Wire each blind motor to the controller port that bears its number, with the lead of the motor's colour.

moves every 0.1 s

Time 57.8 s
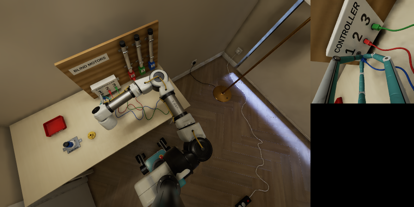C568 R405708346460554574526584452007t500494698i509505699m487506698e505645341

R496499507
R496499506
R496498506
R496498506
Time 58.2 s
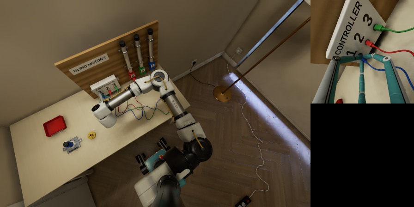C568 R404708348460554574526584452007t500495697i509506699m487506698e505645341

R496498507t500510497m527491489
R496498508
hold
R497499506
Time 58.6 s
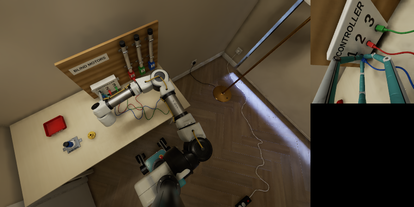C568 R403707350460554574526584452007t500496697i509506699m487507698e506645342

hold
hold
hold
R497500504t500508497i474489488
R496500506
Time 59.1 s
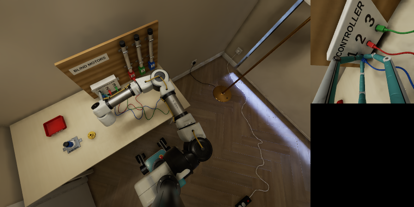C568 R403707350460554574526584452007t500496697i509507699m487508698e506645342

hold
hold
Rt500506498m527489488
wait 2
R499501501t500503499i486494495m514494495
R500501498t500501500i500500501m500500501
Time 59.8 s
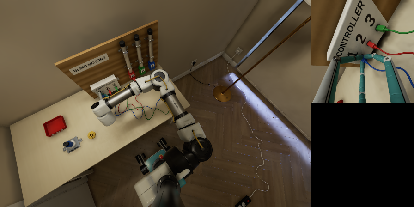C568 R403707351460554574526584452008t500496697i509507699m487508698e505645342

R500502497t500499500i501500500m499500500
R500501496t500499500i501501500m499501500
R502500493t500498500i501501500m499501500
R505497489t500498500i502502500m498502500
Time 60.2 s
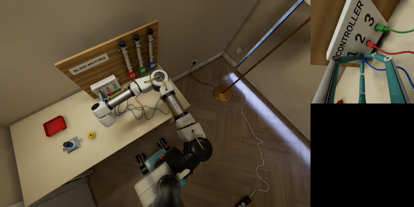C568 R403708349460554574525584453013t500493698i511508700m485509699e505645341

R509489484t500487501i508505500m493505501
R514479480500501500500t500478501i512506500m488507501e501486499
R529474478500508500500t500477501i515507500m485509501e500477498
R546476479499515500500m490506500e497460492
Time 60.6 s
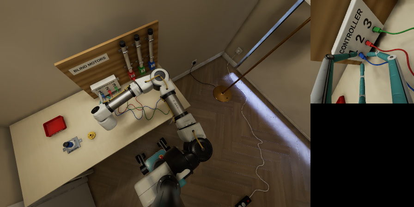C568 R408702343462554575524584452045t500471699i523514700m473516700e506641340

R561486484499522499500m496502500e495449487
R569494492499527499500m501499500e494443482
R572502498499530499500m503498500e493447479
R572505502499531499500e494449478
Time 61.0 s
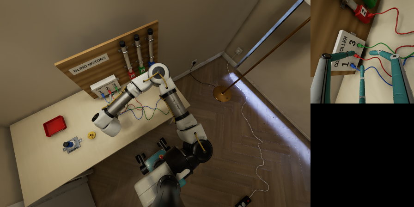C568 R431700340483555582510584446055t500466699i529517700m470517700e504623336

R572506503499532499500m501499500e495453476
R573505504499532500500e500459479
R573506504499532500500e505473488
R573506505499532500500e516490504
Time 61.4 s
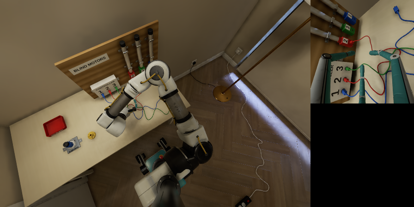C568 R458702342513556582490583445054t500466699i529517700m471517700e504609329

R573506505499532499500e520499511
R573507505499532499500e522496510
R572508505499531499500e526498512
R570511505499530500500e532504517
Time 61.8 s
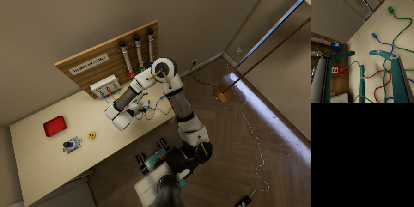C568 R485705343542556571471583452054t500466699i529517700m471517700e511607331

R560519507499525500500
R548527508499519500500
R530529507
R516527504
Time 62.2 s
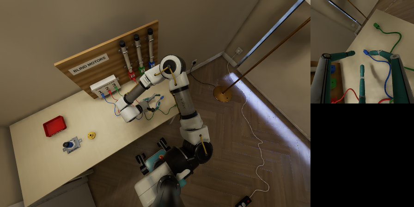C568 R504713344557557558460582459054t500466699i529517700m471517700e519612337

R506517502
hold
hold
R500499499
